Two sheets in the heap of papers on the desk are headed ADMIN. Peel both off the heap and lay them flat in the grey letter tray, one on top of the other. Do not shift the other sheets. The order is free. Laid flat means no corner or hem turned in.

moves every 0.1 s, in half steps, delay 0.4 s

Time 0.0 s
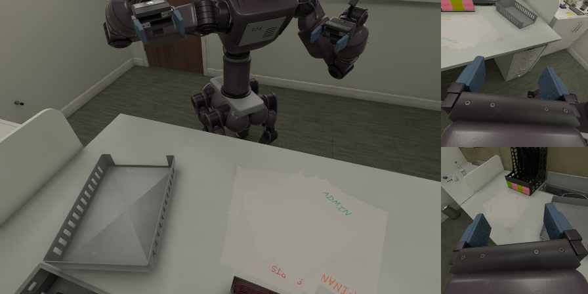C546 R462552402545522413411507456094e390585498 L593582459425527440437497577094e656641528

hold
R501510497e507532481 L501510497e515498508
R504528492503500501500e521584455 L504536492505500503500e563480532
R505546490e531618440 L509576482513500506500e562506537
R504550492503500501500e535622447 L512602477515500508500e529548524
R498542501e534610455 L509600482515500508500e501574510
R494524508497500499500e530590461 L507574489513500506500e500562500
R495506510495500497500e521562468 L503538495e499534498
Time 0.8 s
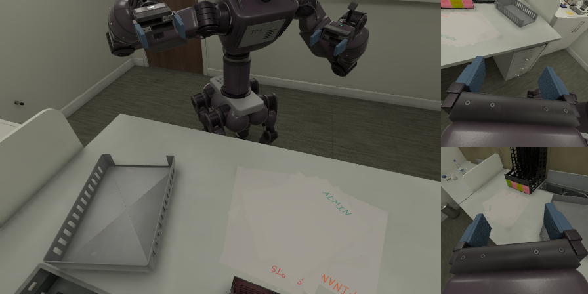C546 R463556402545523414411507456094e392592494 L594587458425528440437494577094e661640531

R496496508e513530481
Re504508492
hold
hold
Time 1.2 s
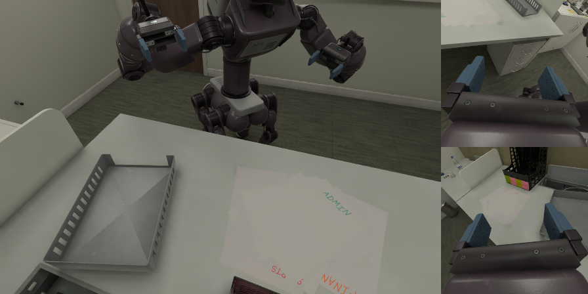C546 R462564402545523414411507456094e399615484 L596606454423530443437483576094e664651534

hold
L501500502
hold
hold
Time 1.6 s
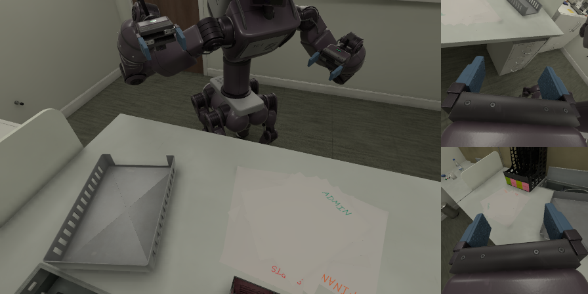C546 R462564402545522413411507455094e400619481 L596606454423530443437483576094e664653534

hold
hold
hold
R501502496
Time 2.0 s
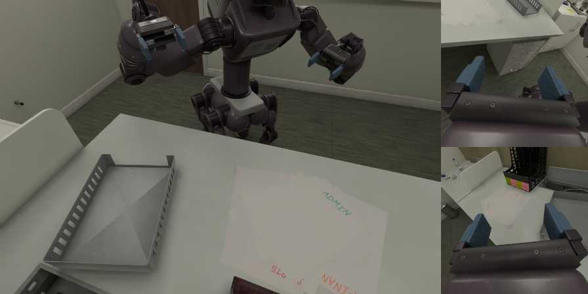C546 R462563402545522413411507455094e400619481 L596606454423530443437483576094e664653534

R502502493501500497500
R503504489503498495500e505508488
R504506486503498495500e507512483
R507506481502498493500e510512478
R509508476504498492500e509512476
R510508474503498491500e510514474
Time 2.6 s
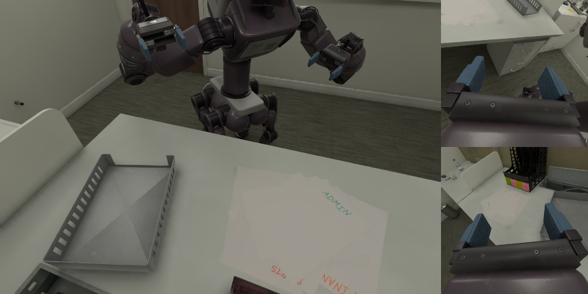C546 R462564401546522414411509455094e401619480 L596606454423530443437483576094e664653534

R511512469503496491500e514518470
R516512465505496490500e516520463
R519512462505496488500e519518460
R523512461506496487500e520518458
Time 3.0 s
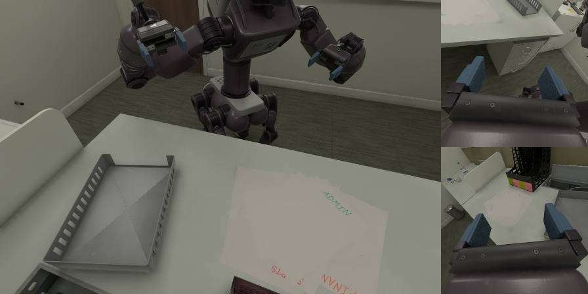C546 R464565397548521415412514454094e402621477 L596606454423530443437483576094e664652534

R528514455506494487500e525518452
R533514452506494487500e526516450
R537514450507494489500e529516447
R543514451509494489500e530512444
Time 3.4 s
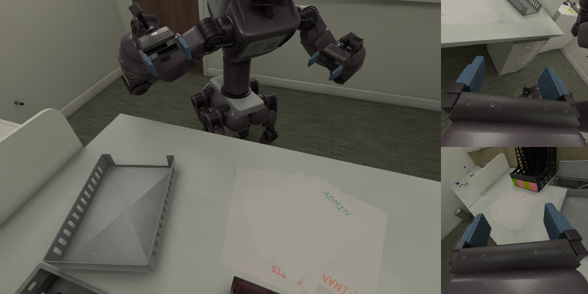C546 R468568389553520417416524452094e406626467 L596606454423530443437483576094e664653534

R549514449509494489500e534510443
R552514447507492489500e536508442
R558512446508492491500e537504440
R563512446508494493500e539502437
